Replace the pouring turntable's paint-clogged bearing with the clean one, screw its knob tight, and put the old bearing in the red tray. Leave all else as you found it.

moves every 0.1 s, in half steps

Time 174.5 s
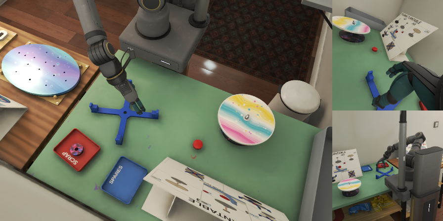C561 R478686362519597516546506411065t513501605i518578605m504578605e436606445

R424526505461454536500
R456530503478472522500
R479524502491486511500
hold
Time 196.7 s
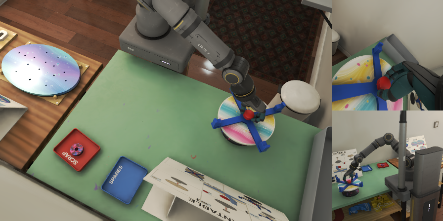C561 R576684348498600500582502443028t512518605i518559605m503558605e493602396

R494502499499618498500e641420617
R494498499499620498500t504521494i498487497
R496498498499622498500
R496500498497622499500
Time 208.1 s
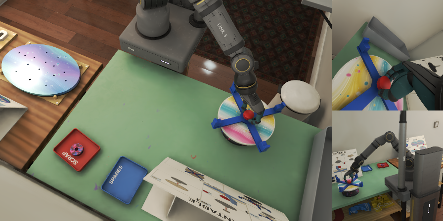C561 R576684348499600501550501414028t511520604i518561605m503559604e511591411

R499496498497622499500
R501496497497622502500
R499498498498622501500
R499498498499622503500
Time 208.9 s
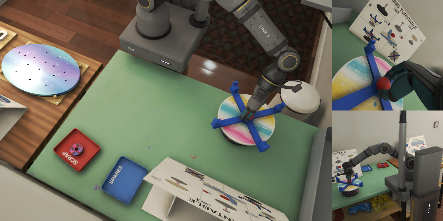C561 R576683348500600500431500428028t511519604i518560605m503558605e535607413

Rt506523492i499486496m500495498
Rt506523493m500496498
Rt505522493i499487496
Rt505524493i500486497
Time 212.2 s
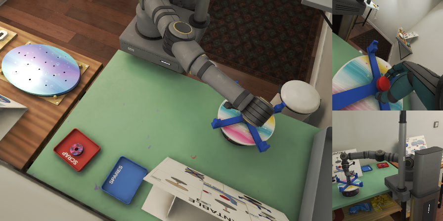C561 R576683348500600500562501578039t513513605i518565606m504565606e513636386

R497498499502502499500t500510500i500495500m500494500
R499498498502506499500t500504500i500499500m500494500
R499498498500524500500t500503499i499495499m500498499
R497500499500546500500t501512497i499488497m500496498e415486480
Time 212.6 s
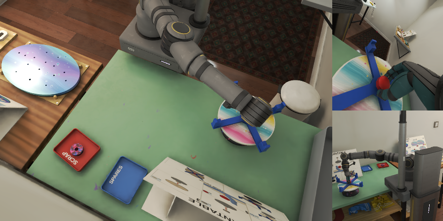C561 R576683348500600500566500575031t513518605i518563606m504560606e511636386

R496498501500578500500t501518495i499485496m500495498
R496498501499602498500t502520494i499484496m500495498
R496496501499616498500t503521493i499483495m500494498
R497496502499622498500t503523492i499482495m500494498
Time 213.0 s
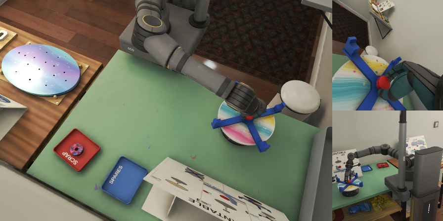C561 R576684348499600499597501523028t512520604i518561605m504559605e491628384

R498498501501622497500
R499498503501622497500e511362560
R498502504502620499500t503524492
R498502504500620500500
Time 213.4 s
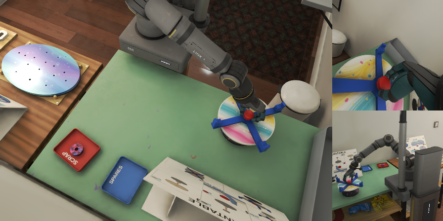C561 R576684348499600500588501453028t510519604i518560605m503559604e489606393

R497500502500620500500
R497496499499620498500e643432616
R497496499499620498500t507523493
R499496498497622499500
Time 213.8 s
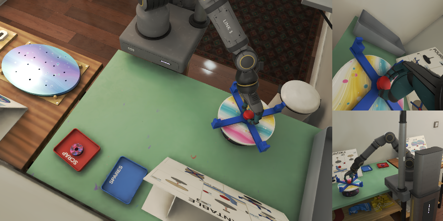C561 R576684348500600501544501410028t510520604i518560605m503559604e513591412

R499496498497622502500
R500496500497622502500
R500498500499622503500
R500498500499622503500
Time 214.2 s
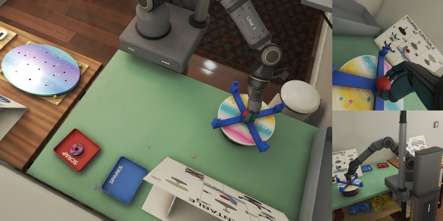C561 R576684348501600500465501406028t511518604i517559605m503558604e526597415

R500498500499608503500
R500498500499588503500
R500498500501556502500t507526492m500496499
hold
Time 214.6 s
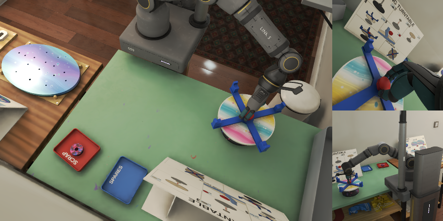C561 R576684348500600500425500434028t510519604i517560605m503558605e535608412

hold
hold
R499498498500498500500t506520494i500487497m500496499
R499498498500488500500t502508499i500495499m500499500
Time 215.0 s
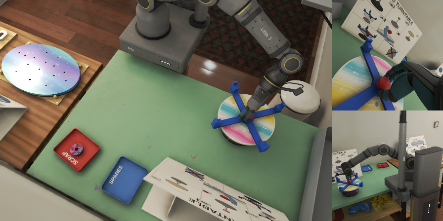C561 R576684348500600500424500435028t510519604i518560605m503559605e535609412

R499498498500456500500t500499500i500501500m500501500
R498498497501422502500t500499500m500501500
R497498499501394502500t500499500i500502500m500502500
R496498501501382502500t500499500i500502500m500502500
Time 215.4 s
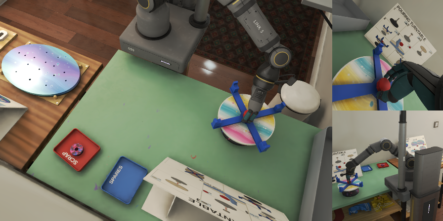C561 R576683348500600500461500408034t511514605i518562605m503560605e530601415

R497500502500376500500t499496499i500505500m500505500
R497500502502376499500t501495499i500505500m500506500
R497502502503376501500t502496500
R497502502503376501500t502499500m501503500
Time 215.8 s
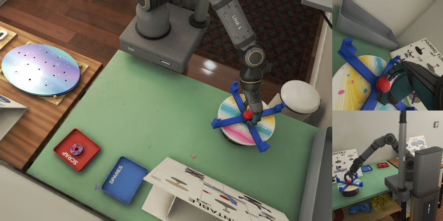C561 R576684348499600501533501405044t512510604i518566605m503566605e518592415

R498504501500378500500e382520413
R500502500501378497500
R501496497501380497500
R500488493501378494500
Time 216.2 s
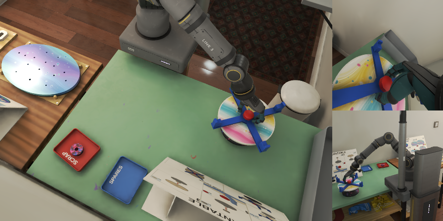C561 R576685349497600500587502450044t512511604i518567605m504567605e497599399

R499486491501376494500
R498490494501376494500
R498494497502376496500
R497498499503378498500
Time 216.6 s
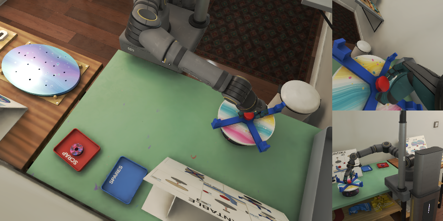C561 R576683348499600499598501522044t512511604i518567605m504567605e487624385

R498500501503384498500
R498500501503394501500
R498500504503412501500
R498500504501446502500
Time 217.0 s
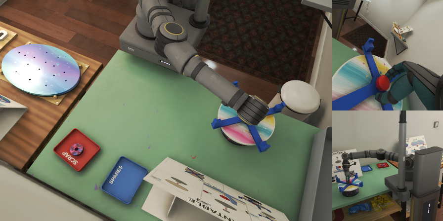C561 R576684347500600500568500573044t512511604i518567605m504567605e507635385

hold
R497498502500494500500
hold
hold
hold
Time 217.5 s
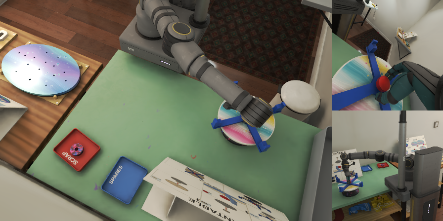C561 R576684348500600500563500577044t512511604i518567605m504567605e512637386

Rt500505500i500496500m500496500
R497498502t500511500i500490500m500490500
R497498502501502502500t500505500i500498500m500499500
R498498501500506500500t501511499i500494499m500498499
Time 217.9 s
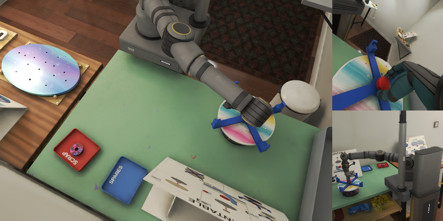C561 R576683348500600500564500577033t512517604i518563605m504562605e512636386

R497498499498524501500t502518496i500488497m500497498
R497498499500548500500t502523493i500484496m500493498
R496498501500580500500e381472481
R497498502500602500500t503523493i499482496m500492499
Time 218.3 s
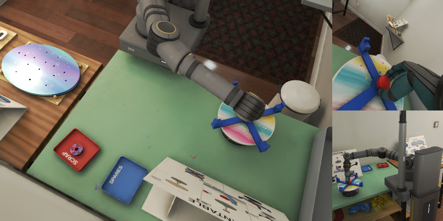C561 R576684348499600500585501553028t511521604i519562605m504560604e501633384

R497496502499616498500i498481495
R498496501499622498500
R498498501501624497500t504524492i499483495m500494498
R498500504499624498500
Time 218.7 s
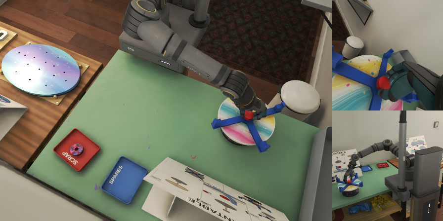C561 R576684348499600500599501484028t511519604i518560605m503558604e485619387

R498504504500622500500
R498504504500622500500
R497500502500620500500t507524492
R497496499499620498500
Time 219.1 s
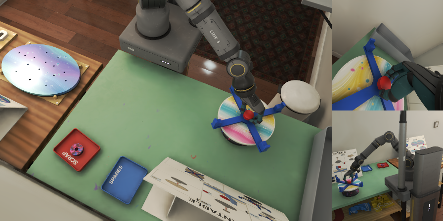C561 R576684348499600501563502423027t509521604i519561605m503560604e503594404

R499496498497620499500e613480583
R499496498497622499500
R499498498497624502500
R502498499497624502500
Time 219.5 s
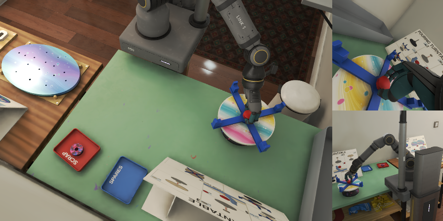C561 R576684348501600501496501400028t512519604i519560605m503558604e520593415

R502498499498624504500
R502498499499622503500
R500498500499608503500
R500498500500588500500t507525492
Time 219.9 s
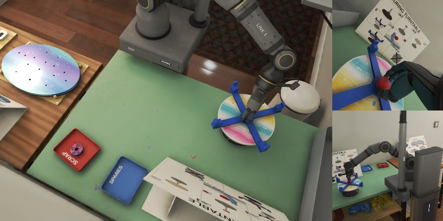C561 R576684348500600500433500426028t511519604i519560605m503558604e532604413

R498498501500556500500
hold
hold
R499498498501502502500
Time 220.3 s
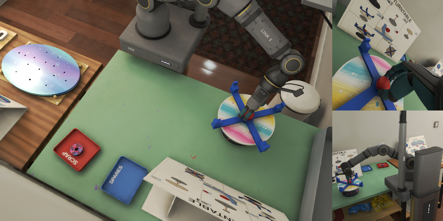C561 R576684349501600500421500439028t512519604i519560605m503558604e535610411

hold
hold
hold
R499498498500496500500t506521494i498487497m500496499
R499498498500488500500t502508498i499495499m500498499
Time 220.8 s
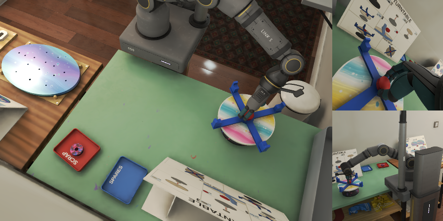C561 R576684349500600500421500439028t512519604i518560605m503558604e535610411

R499498498500456500500t500499500i501500500m500501500
R498498497501422502500t500499500i501501500m500501500
R499498498501394502500t500499500i501502500m500502500
R498498501501382502500t500499500i500503500m500503500
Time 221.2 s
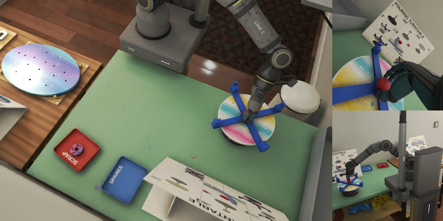C561 R576684348500600500456500410034t513515604i519562605m503560604e530602414

R497498502500378500500t499496500i500505500m500505500
R497498502500376500500t500495500i499505500m500506501
R498500501502376499500t500496500i499503500
R499502503503376501500t501499500m500503501
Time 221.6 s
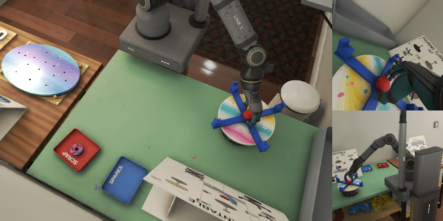C561 R576684348500600501527501404043t512511604i518566605m503566605e519592415

R498502501502378499500
R500502500500380500500
R501498497501380497500e344590376
R502490496499378496500
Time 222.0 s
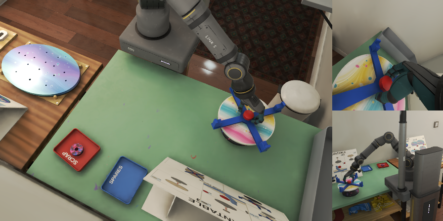C561 R576685349497600500578502438043t513511604i518567605m503566605e500597401

R500488493501378494500
R499488491501376494500m501501500
R498492494502376496500
R498496497503376498500
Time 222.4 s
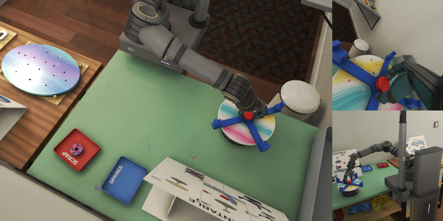C561 R576683348499600499599501516043t513511604i518567605m504567605e486622386

R497500499503380498500
R498500501502386499500
R498500504502414499500
R499498506502450499500
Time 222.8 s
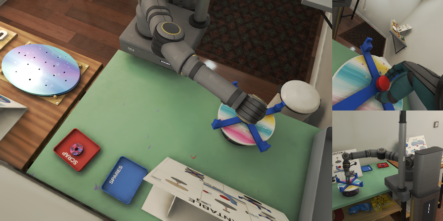C561 R576684347500600500574500567043t513511604i518567605m504567605e504635384

R498498504501482502500
hold
hold
R497498499t500501500i500499500m500499500
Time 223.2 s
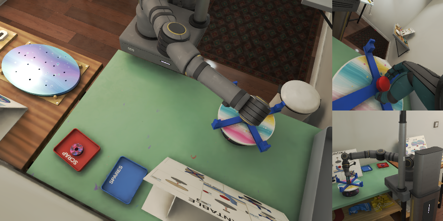C561 R576684348500600500568500573043t513511604i518567605m504567605e509636385

Rt500507500i500494500m500493500
R497498499500502500500t500505500i500495500m499495500
R497498499500506500500t500509499i500495499m500498499
R497498499500522500500t501517496i500490498m500497498
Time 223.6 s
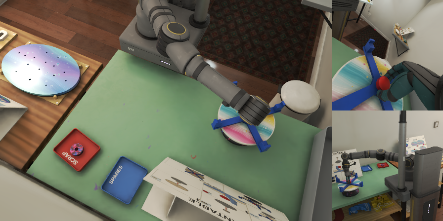C561 R576684348500600500569500572033t513517604i518563605m503562605e508635385

R497498499500542500500t502526492i499484496m500493498
R496498501500568500500t502525492i499482496e400476490
R497498502499588498500t503526491i499480494m500492498
R498496501499602498500i499479494m500492498
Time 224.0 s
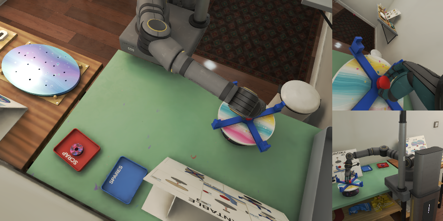C561 R576684348499600500590501545028t512521604i518562605m503560604e494631383

R498498501499606498500t504526491
R498498501500608500500
R498498501500608500500
R498500501500608500500t505528490
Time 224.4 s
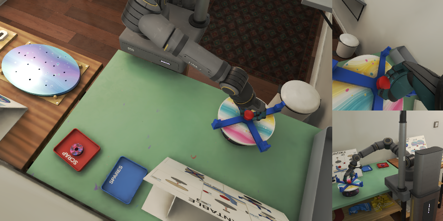C561 R576684348498600500597502474027t512520604i518560605m503559604e486615388

R498502501500606500500
R497502502499606498500
R498500501499608498500e633414608
R497498499499608498500
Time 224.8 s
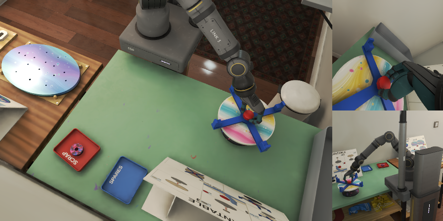C561 R576684348499600501563501422027t511520604i518561605m503559604e504594405

R499498498499610498500
R499498498498608501500
R499498498498608501500
R499498498498608501500
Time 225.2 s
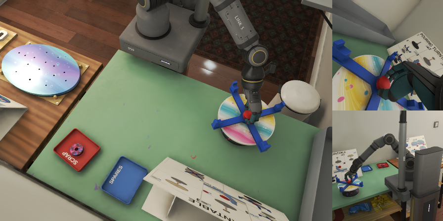C561 R576684348501600501504501400027t512519604i518560605m503558604e519593414

R499498498498608501500
R499498498499608503500t505527490i499482495
R499498498499606503500t505526491i499484496m501495499
R499498498499594503500t506525492m501496499
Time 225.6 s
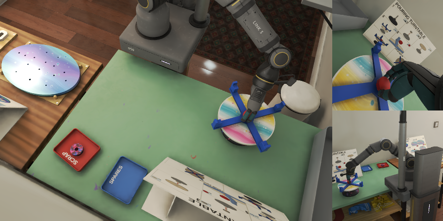C561 R576684348501600500443501417028t509519604i518559605m503558604e529601413

R497498499501576502500i499485496
R497500499501548502500t509524493i499487497
Rt511522494i498488497
Rt512521494i498489497
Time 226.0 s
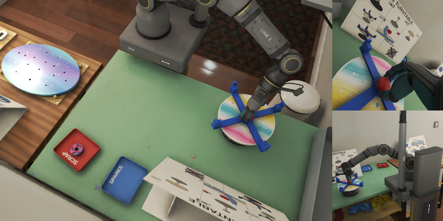C561 R576684348501600500424500436028t507519604i519559605m504559605e535609411

Rm499496499
Rt513520495i498490497
Rt510515497i499492498m500497499
R497498499501498502500t503505500i500497500m501499500
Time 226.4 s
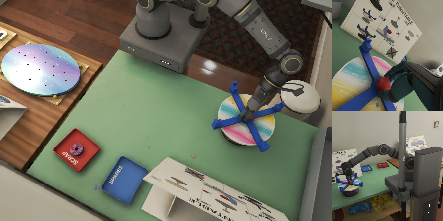C561 R576684348501600499424500436029t508518604i518559605m503559605e535609411

R497500499501490502500t499500500i501500500m501501500
R497500499501460502500t500499500i500501500m500502500
R498500501503428501500t500499500i500502500m500502500
R498500501502400499500t501499500i500503500m500503500
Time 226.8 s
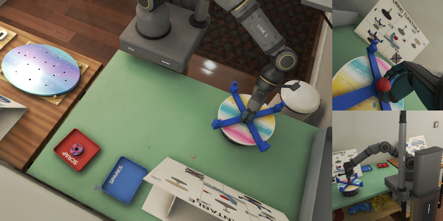C561 R576684348500600500437500422033t508515604i519560605m504561605e532604412

R497500502502390499500t501495499i500506500m500506500
R497500502500384500500t503494499i499506500m500506500
R497498502500390500500t504496500
R498498501500422500500t504499500
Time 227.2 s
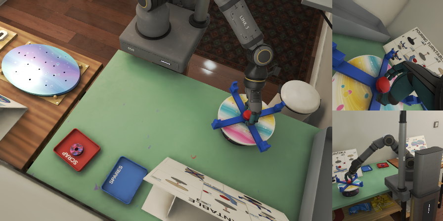C561 R576684348500600500506500400044t511510604i518567605m504567605e522594415

R498498501500460500500t502501501
R500500500
hold
Rt501501500
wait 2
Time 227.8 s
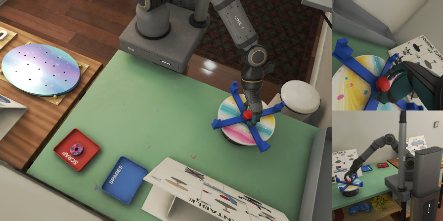C561 R576684348500600500517500401043t512511605i518567605m504567605e519592415

hold
R497500499
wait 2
R497498499t500506500i500494500m499495500
Rt500510500i500490500m499489500
R497498499502502499500t500509499i500495499m500498500
R497498499502504499500t501521495i500488497m500495499
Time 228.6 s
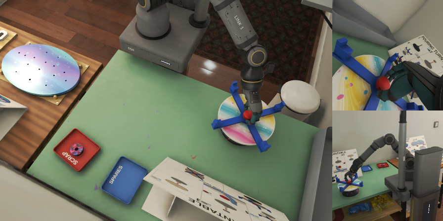C561 R576684348500600500516500401032t513516605i518561605m503560605e519592415

R497498499500514500500t503532488i499481493m501493497
R499498498499526498500t504534486i499478493m500490497
R498498497499544498500t505535485i499475492m500490497
R498496497500556500500t507535485m500490497
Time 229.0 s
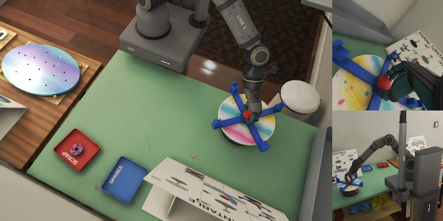C561 R576684348500600500503500400027t509520604i519560605m503559604e521593415

R496496498500558500500
R496496498500550500500t511532487i496479493m501492498
R496496498500532500500t514527491i496483495m500494499
Rt516522494i496486496m500495499
